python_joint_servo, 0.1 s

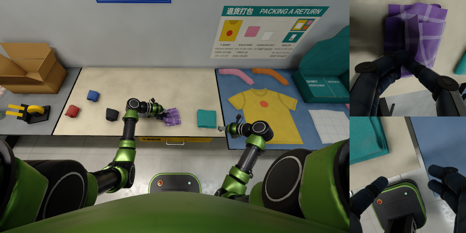R joints 33 -14 119 48 -102 78, 402 -311 891, 28 0 -96, -26 -96 -7, 55, tips 0 -36 145, 12 36 147, -12 36 147. L joints 1 5 87 66 -81 96, 526 64 857, 8 -44 -89, 17 -87 45, 0, tips 0 4 146, 12 -6 147, -12 -7 147. Torso joints 678. Base. Head 0 62. Camera 97 0 1665, 47 0 -88, 0 -100 0
right.servo_j([0.582, -0.239, 2.076, 0.835, -1.777, 1.365])
right.gripper.move(0.055)
right.move_thumb(0.000, -0.036, 0.145)
right.move_index(0.012, 0.036, 0.147)
right.move_middle(-0.012, 0.036, 0.147)
left.servo_j([0.012, 0.085, 1.522, 1.158, -1.420, 1.676])
left.gripper.move(0.000)
left.move_thumb(0.000, 0.004, 0.146)
left.move_index(0.012, -0.006, 0.147)
left.move_middle(-0.012, -0.007, 0.147)
torso.move(0.678)
base.move(0.000, 0.000, 0.000)
head.move(0.000, 1.084)

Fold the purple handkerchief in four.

left.servo_j([0.051, 0.043, 1.511, 1.266, -1.353, 1.615])
left.move_thumb(0.000, -0.009, 0.140)
left.move_index(0.012, 0.004, 0.143)
left.move_middle(-0.012, 0.004, 0.143)
head.move(0.003, 1.083)
